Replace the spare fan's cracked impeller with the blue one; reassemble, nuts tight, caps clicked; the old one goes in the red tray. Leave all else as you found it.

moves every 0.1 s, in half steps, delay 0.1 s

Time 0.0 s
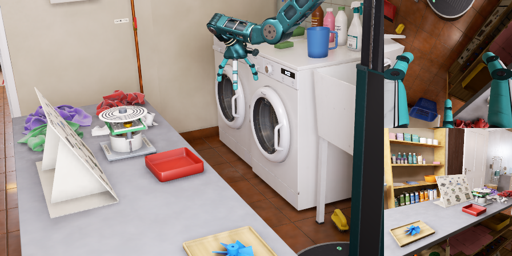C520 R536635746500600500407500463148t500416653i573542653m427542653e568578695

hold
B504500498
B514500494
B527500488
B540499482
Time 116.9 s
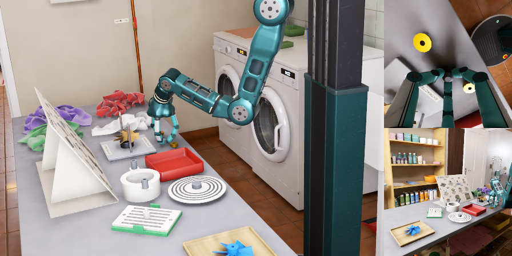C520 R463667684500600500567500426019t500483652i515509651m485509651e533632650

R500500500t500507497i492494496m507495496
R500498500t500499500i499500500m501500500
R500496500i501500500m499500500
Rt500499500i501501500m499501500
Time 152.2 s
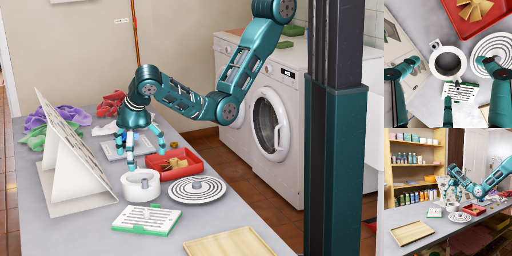C520 R452644588500600501579500438125t500429653i561535653m439536652e514618610

R500516500
R500508500
R500504500
R500502500
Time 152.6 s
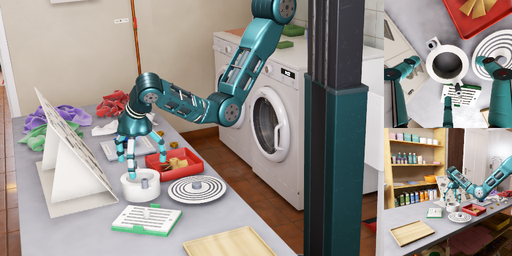C520 R452647588500600500579500438125t500429653i561535653m439536652e515618610

hold
hold
hold
hold
R501488498
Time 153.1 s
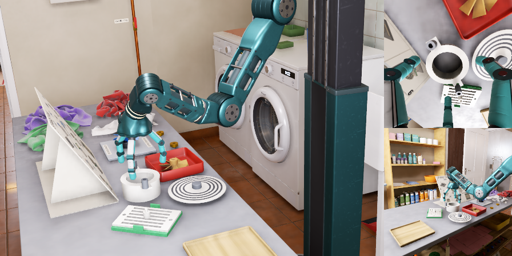C520 R452647588500600500579500438125t500429653i561535653m439535652e515618611

R504474493t500505500i499499500m503498500
R508460473t500510500i494497500m508496500
R515456449t500513499i491495499m511494500
R518470434i491495499m511494500
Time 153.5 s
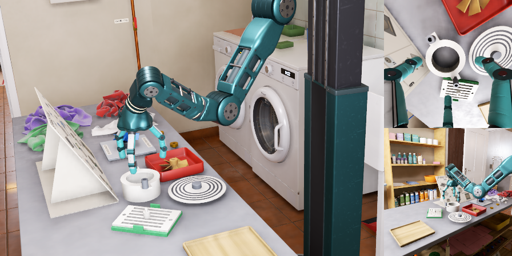C520 R454640582500600500579500438110t500438653i556532653m445532652e513615606

R519490429t500505500i490494500m511494500
R514516451t500503500i489494500m511494500
R507532474t500504500i489494500m511494500
R504528490t500506500i490494500m511494500
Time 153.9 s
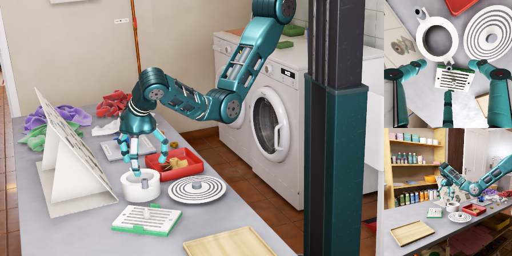C520 R457642571500600501579500438087t500444652i544525652m458525652e514613600

R501518498t500508500i490494500m510494500
R502510501t500510500i490494500m510494500
R500508500t500512500i490494500m510494500
Rt500512500i490494500m510494500
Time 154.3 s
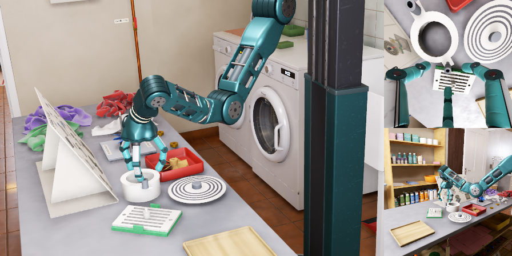C520 R457645571500600500579500438062t500455652i533519652m469518652e515613601

Rt500512500i490494500m510494500
Rt500512500i490494500m504498500
Rt500512500i496497500m504497500
Rt500508500m501500500
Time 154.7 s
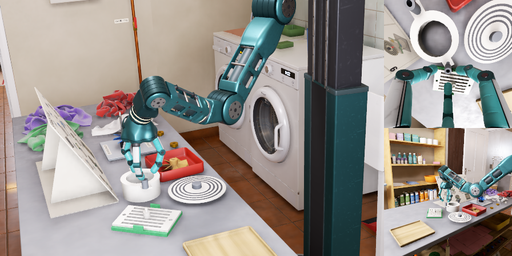C520 R457645571500600500579500438038t500470652i522513653m477513652e515613601

Rt500504498i492496497m510494497
Rt500501500i498499500m502499500
Rt500503499i496498498m504498498
R499502502t500511497i489494495m510494495
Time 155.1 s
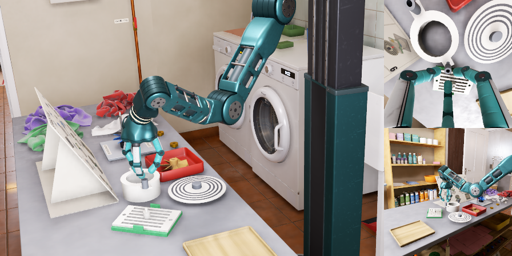C520 R457645571500600500579500438029t500475652i519511652m482510652e515613601

R499508502t500502501i502501501m498501501
R500518500t500501500i497498500m502499500
R500530500t500495502i507504503m493504503
R502536501t500500501i501501502m499501502
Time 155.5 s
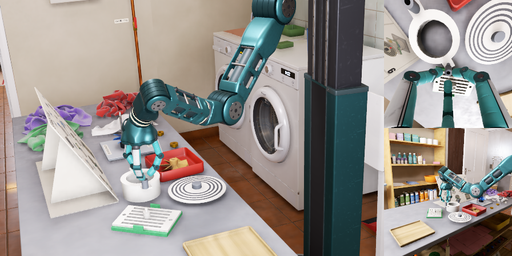C520 R457649571500600500579500438022t500478651i516509651m484509651e516614601

R500530500t500507501i499499502m501499502
R500520500t500510501
Rt500505500i496497500m504497500
Rt500504500i495497500m505497500
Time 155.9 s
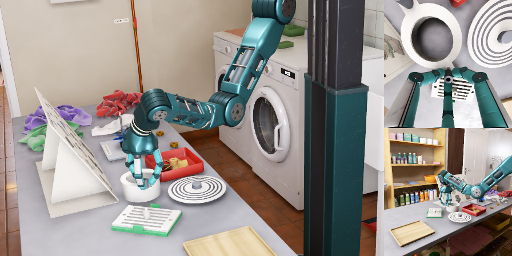C520 R457653571500600500579500438017t500486653i515509653m485509653e517616602

Rt500503499i496497498m504498498
Rt500506497i492495495m508495495
Rt500507496i491495494m509495494
Rm508495496
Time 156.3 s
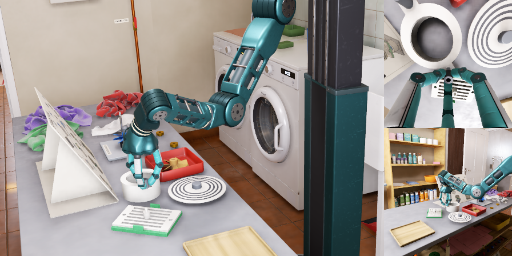C520 R457653571500600500579500438013t500487652i514508652m487508652e517616602

Ri492495496
hold
R500498500
R500486500
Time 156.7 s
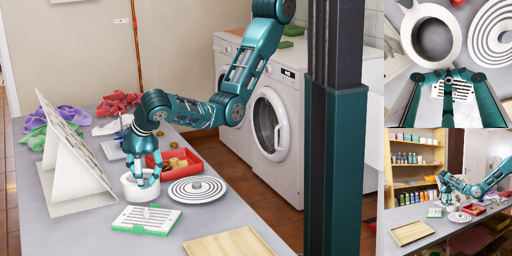C520 R457653571500600500579500438013t500487652i514508652m487508652e517616602

R500468500
R498446506
R494436516
R483452541
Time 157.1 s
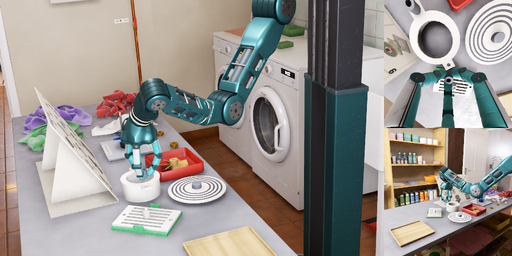C520 R456643572500600500579500438013t500487652i514508652m487508652e514613601

R473478567
R466500587
R461510596
R458516599
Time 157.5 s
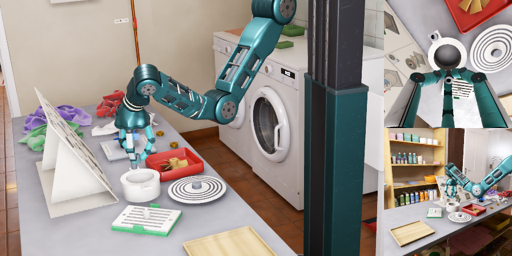C520 R449641590500600500579500438013t500487652i514508652m487508652e511616610

R458516599
R462526595
R465540589
R469562574
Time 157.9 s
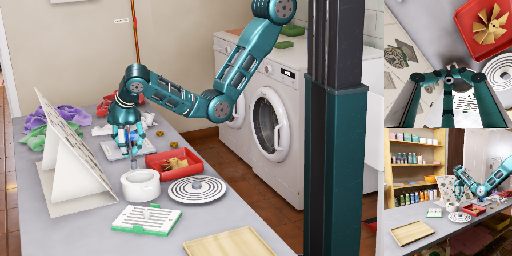C520 R441647610500600500579500438013t500487652i514508652m487508652e509619621

R477580557
R485580538
R491568522
R496546510
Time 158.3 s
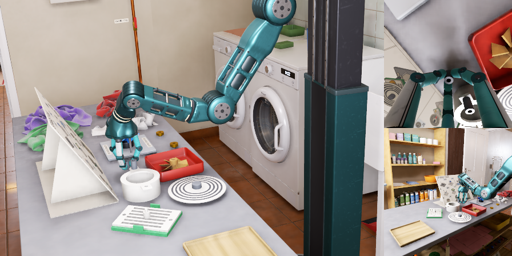C520 R437663620501600500579499438013t500487652i514508652m487508652e512622627

R497526503
R499510502
hold
hold
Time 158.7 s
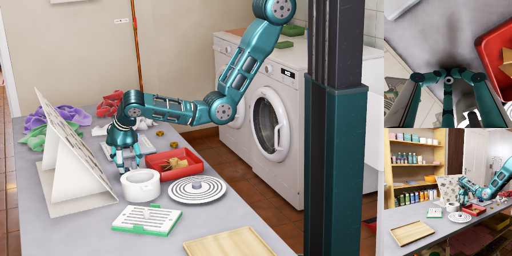C520 R437667620500600500579500438013t500487652i514508652m487508652e513622627

hold
Rt500503499i496498498m504498498
Rt500501500i499500500m501500500
Rt500499500i501500500m499500500
Rt500498500i501501500m498501500
Rt500498500i502501500m498501500
Rt500497500i503501500m497501500
Rt500494500i505503500m496502500
Rt500494500i503502500
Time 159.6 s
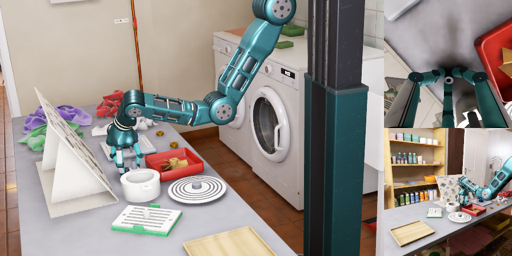C520 R437667620500600500579500438022t500482652i517510652m483510652e513622627

hold
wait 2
R500498500
R500492500
R500480500
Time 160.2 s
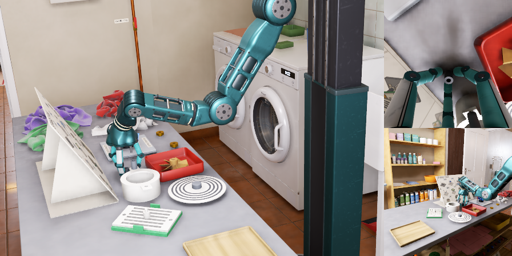C520 R437666620500600500579500438027t500478652i519511653m481511652e513622627

R500458497
R501434496
R506426487t500494500i505503500m495503500
R516434469t500489500i510506500m490506500
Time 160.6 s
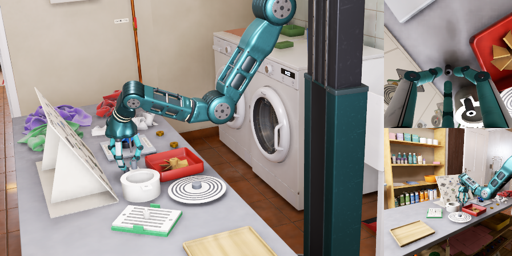C520 R437656620500600500579500438028t500478652i519511653m481511652e510621626

R525448447t500484500i514508500m486508500
R532460427t500483500i516509500m484509500
R539466417t500482500i516509500m484510500
R541468414t500482500i517510500m483510500
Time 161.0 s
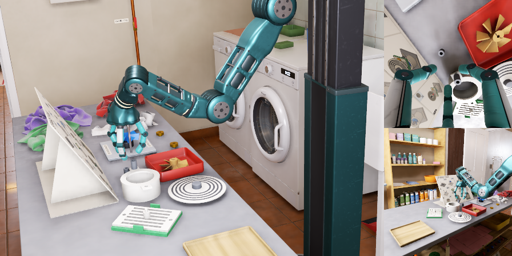C520 R443645607500600500579501438063t500460652i534520653m466520653e510619618

R539476420t500482500i517510500m483510500
R532492433t500482500i517510500m483510500
R521510455t500483500i515509500m485509500
R511526475t500489500
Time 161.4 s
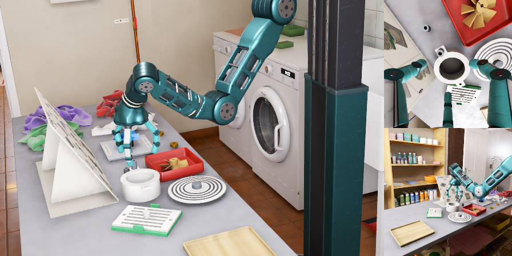C520 R451641591500600500579501438109t500437653i554531653m446531653e513617611

R504530490
R501520498
R500512500
R500508500
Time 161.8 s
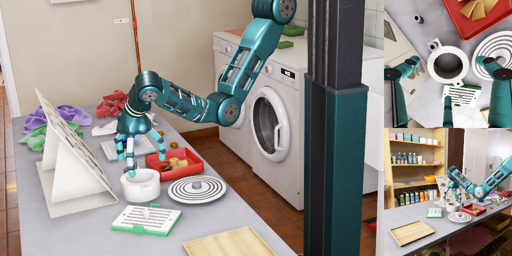C520 R452646589500600500579500438125t500429653i561535653m439535653e514618611

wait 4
R500500500
hold
hold
R500514500500502500500
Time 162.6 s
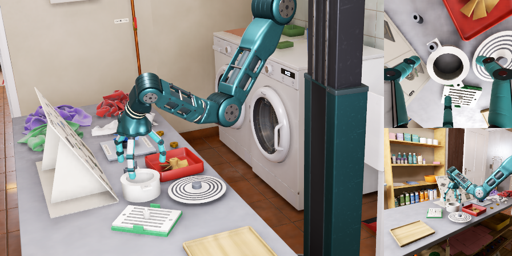C520 R452647589500600500579500438125t500429653i561535653m439535653e514618611

R500528500500504500500
R500546500500504500500
R500554500t500504500i499499500m501499500
R500546500500502500500t500510500i494497500m506496500
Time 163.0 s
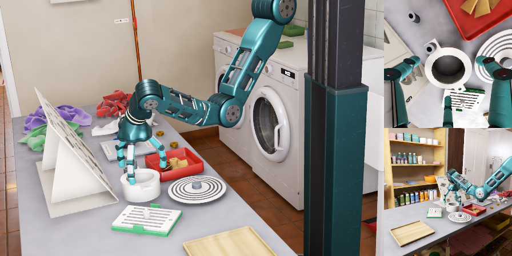C520 R452655589500600500577500436125t500429653i561535653m439535653e516620612

R500528500t500512500i491495500m509495500
R500512500i491495500m509495500
Rt500501500i497498500m502499500
Rt500497500i496498500m504498500
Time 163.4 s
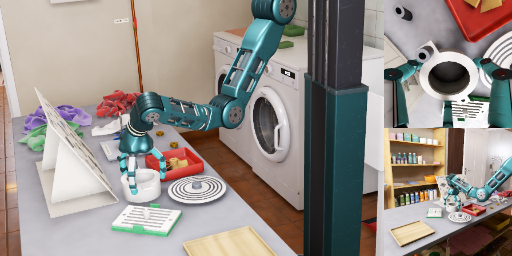C520 R452660589500600500577500436108t500439653i555531653m446531653e517621613

Rt500504500i488493500m512493500
R500500500t500511500i481489499m520489499
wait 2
R500486500
R500468500
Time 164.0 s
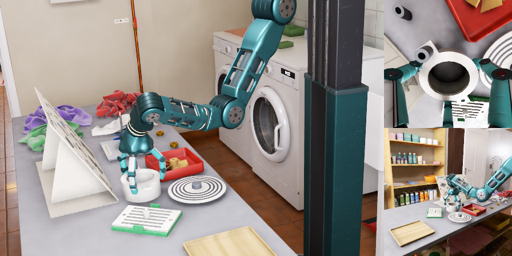C520 R452659589500600500577500436105t500440653i553531653m447530653e517621613

R499442502
R498422509
R492424533
R485436559
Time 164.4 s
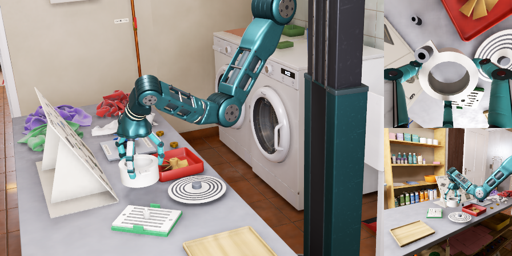C520 R451645592500600500577500436105t500440653i553531653m447530653e513618612

R480450581
R478460592
R478466595
R477464596
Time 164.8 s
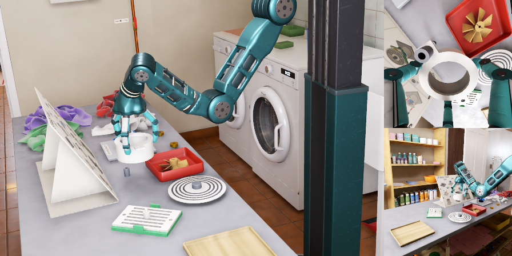C520 R446635611500600500577500436105t500440653i553531653m447530653e508617620

R477464596500502500500
R478466595
R477470596
R475476598
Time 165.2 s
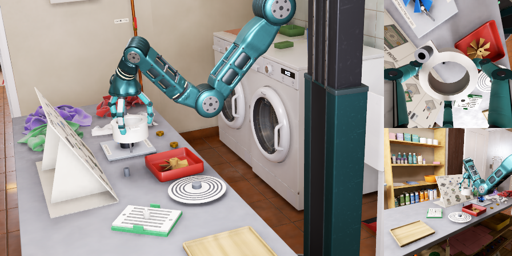C520 R441628632500600500576500435105t500440653i553531653m447530653e502615630

R474486599
R475494601
R475498601
R477498599502502501500
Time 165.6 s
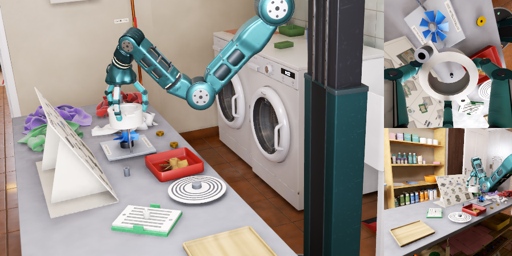C520 R436626654500600500576499435105t500440653i553531653m447530653e498612642

R478498598
R479498591
R483506568
R490516542i482491499m519491499
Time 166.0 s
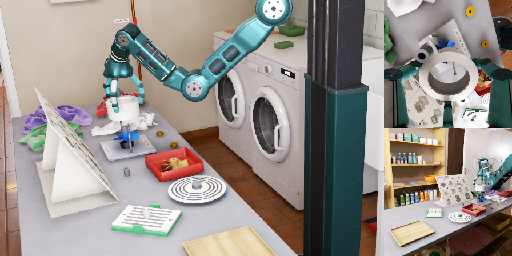C520 R432627673500600500576500435105t500440653i553531653m447530653e496609652

R496540520i482491499m519491499
R500558506i481491499m519491499
R500552500i482491499m519491499
R498536499i482491499m519491499
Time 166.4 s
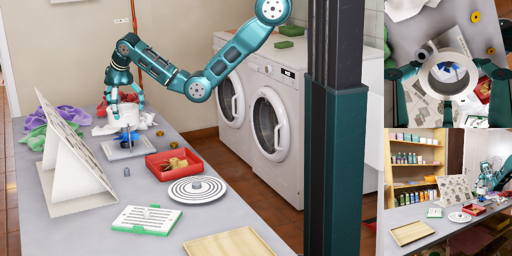C520 R431637676500600500576500435105t500440653i553531653m447530653e500613653

R500522500i481491499m519491499
R501512498i481491500m519491500
R501506498i481491500m519491500
Ri481491499m519491499
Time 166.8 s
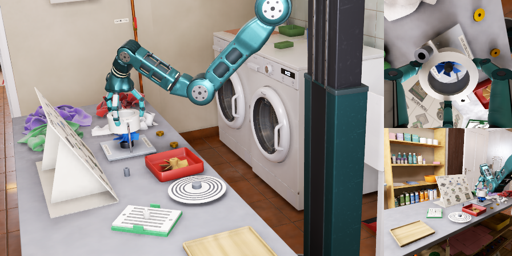C520 R431640676500600500576500435105t500440653i553530653m447530653e501614652

R500500500i481491499m519491499
Ri481491499m519491499
R500500500i481491499m519491499
Ri481491499m519491499
Ri481491499m519491499
Ri481491499m519491499
Ri481491499m519491499
Ri481491499m519491499
Ri481491499m519492499
Ri481491499m519492499
Ri481491499m519492499
R500502500i481491499m519492499
R500504500i481491499m519492499
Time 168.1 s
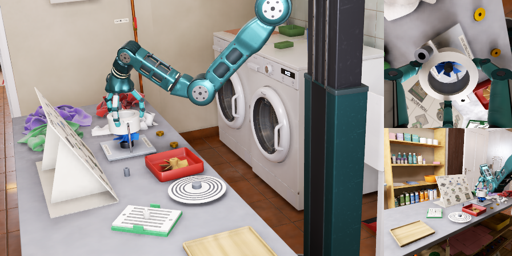C520 R431641676500600500576500435105t500440653i553530653m447530653e501614652

R501506498i481491499m519492499
R501508498i481492499m519492499
R500510500i481492499m519492499
R500510500i481492499m519492499
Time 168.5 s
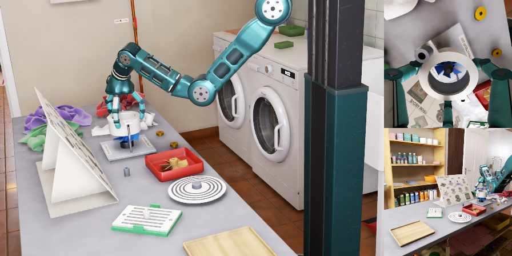C520 R431643675500600500576500435105t500440653i553530653m447530653e502615652

R500510500i481492499m519492499
R500510500i481492499m519492499
R500510500i481492499m519492499
R500508500i481492499m519492499
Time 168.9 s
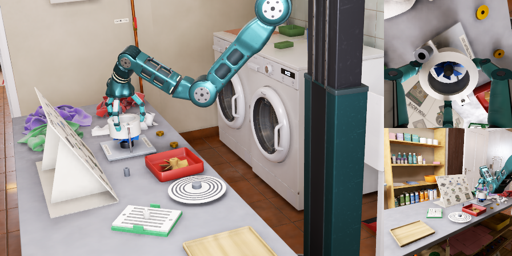C520 R431645675500600500576500435105t500440653i553530653m447530653e503615652

R501504498i481492499m519492499
Ri481492499m519492499
R503500500i481492499m519492499
R503500503i481492499m519492499
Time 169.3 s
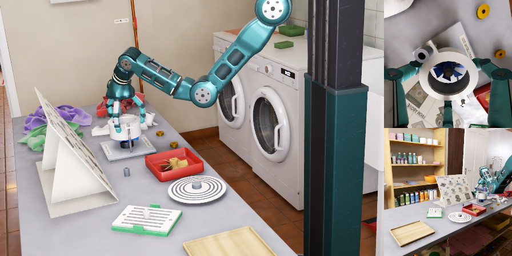C520 R431646675500600500576500435105t500440653i553530653m447530653e503616652

R500500503i481492499m519492499
R497500503i481492499m519492499
R496500502i481492499m519492499
R497500497i481492499m519492499
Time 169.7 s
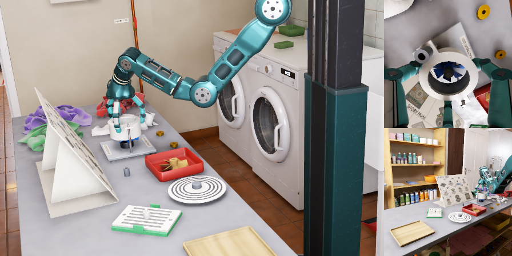C520 R431646676500600500576500434105t500440653i553530653m447530653e503616652

R500502497i481492499m520492499
R501504498i481492499m519492499
R501506498i481492499m519492499
R501506498i481492499m519492499
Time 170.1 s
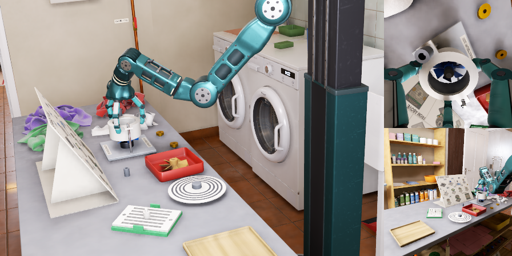C520 R431647675500600500576500434105t500440653i553530653m447530653e503616652

R501504498i481492499m520492499
Ri481492499m520493499
Ri481492499m520493499
Ri481492499m520493499
R502502501i481492499m520493499
R502510501i481493499m520493499
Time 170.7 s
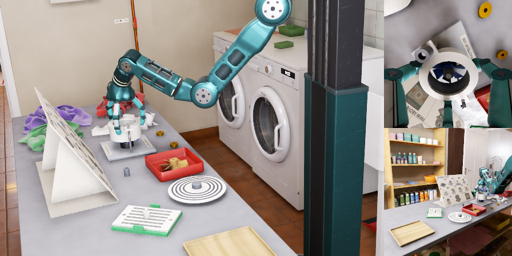C520 R431648675500600500576500435105t500440653i553530653m447530653e504616652

R500518500i481493499m520493499
R500532500i481493499m520493499
R500540500i481493499m520493499
R500534500i481493499m520493499
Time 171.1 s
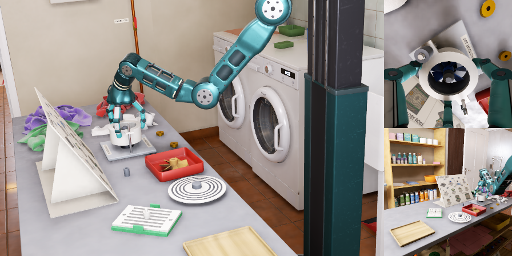C520 R431653675500600500576500435105t500440653i553530653m447530653e505618651

R500520500i481493499m520493499
R500508500i481493499m520493499
Ri481493499m520493499
Ri481493499m520493499
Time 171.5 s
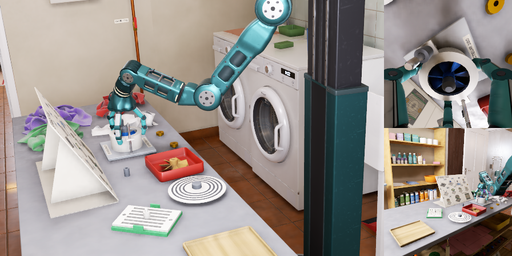C520 R431657675500600500576500435105t500440653i553530653m447530653e506618651

Ri481493499m520493499
Rt500507500i485495500m515495500
R502502501500500500500t500502500i495498500m505498500
R500500500t500499500i501500500m499500500
Rt500499500i501501500
R500496500t500498500i501501500m499501500
R500484500t500498500i502501500m498501500
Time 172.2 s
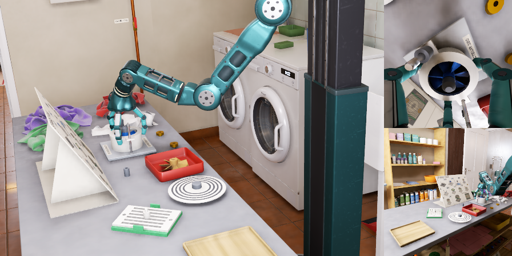C520 R431657675500600500576500435109t500438653i555532653m446531653e506618651

R500468500t500493500i505503500m495503500
R500440500t500494500i505503500m494503500
R500418500t500496500i504502500m495503500
R500410500i501501500m499501500
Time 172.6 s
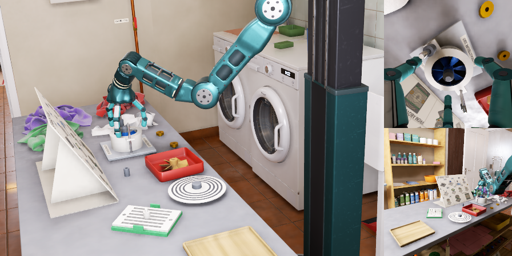C520 R431644676500600500576500434121t500432653i560534653m440535653e503615652

R500420497t500507500i498499500m502499500
R500448484t500512500i493496500m508496500
R504476469t500512500i490494500m510494500
R507494440t500507500i490494500m510494500
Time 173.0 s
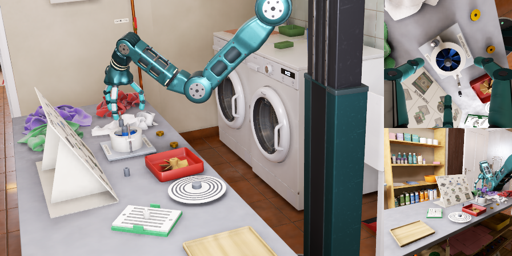C520 R431632672500600500576500435106t500442653i554531653m446531653e499612651

R510506416500498500500i490494500m510494500
R512516401500496500500t500502500i490494500m510494500
R512524399t500504500i490494500m510494500
R511534400498498499500t500506500i490494500m510494500
